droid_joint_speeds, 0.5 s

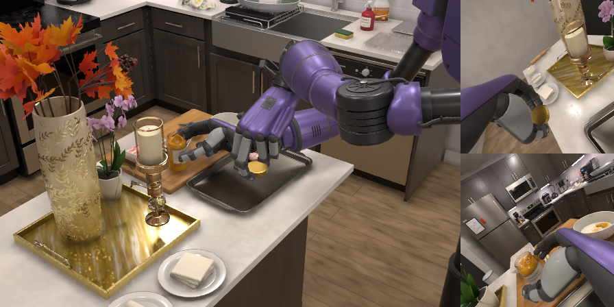R joints 7 26 -17 87 135 50 -22, 870 -594 106, 93 6 -36, 7 -100 0, 104, tips 26 17 218, 42 147 219, 11 147 219, -17 70 116, -37 69 104. L joints 81 -15 -97 75 54 -108 128, 667 -190 262, 0 0 -100, -77 -64 0, 59, tips 26 -39 217, 42 -124 219, 10 -124 219, -18 -75 98, -39 -73 89. Torso joints 779. Camera 925 1186 1149, -11 -85 -52, -99 14 -1

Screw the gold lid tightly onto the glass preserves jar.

[0.06, -0.02, -0.01, -0.08, -0.01, -0.02, 0.01, 0.38, 0.000, 0.000, 0.000, 0.000, 0.000, 0.000, 0.000, 0.000, 0.000, 0.000, 0.000, 0.000, 0.000, 0.000, 0.000, 0.00, 0.00, 0.00, 0.00, 0.00, 0.00, 0.00, 0.74, 0.000, 0.000, 0.000, 0.000, 0.000, 0.000, 0.000, 0.000, 0.000, 0.000, 0.000, 0.000, 0.000, 0.000, 0.000, 0.000]
